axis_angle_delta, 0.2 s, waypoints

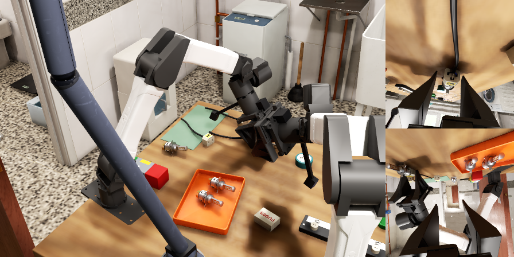R 329 29 135, 0 90 -43, -99 -5 -11, 54. L 476 142 20, 5 -54 -84, 100 9 0, 54. Camera -392 -417 779, 60 56 -57, 66 -75 -5

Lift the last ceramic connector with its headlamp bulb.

right position: 0.0 0.0 0.0; rotation: -0.76 0.54 -0.36 0.7
left position: 0.0 0.0 -0.1; rotation: 0.44 0.08 0.89 0.6; gripper: 2.3
